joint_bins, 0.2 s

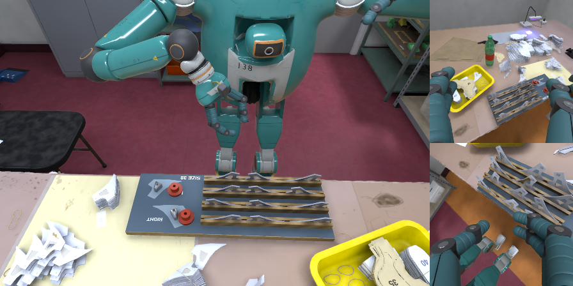R joints 50 55 -33 135 74 -77 129, 368 -72 222, 23 55 -80, 65 -70 -30, 34, tips 0 -26 146, 12 25 147, -12 25 147. L joints 49 83 11 136 -92 77 -47, 405 221 496, 76 -41 -50, -44 -90 7, 126, tips 0 75 145, 12 -74 147, -12 -74 147. Torso joints 481. Base. Camera 881 -97 716, -67 -4 -74, -5 100 -1

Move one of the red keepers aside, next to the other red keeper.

136 110 105 132 87 109 168 68 128 128 128 128 128 128 128 128 128 128 128 128 128 128 128 128 255 128 128 128 128 128 128 128 128 128 128 128 128 128
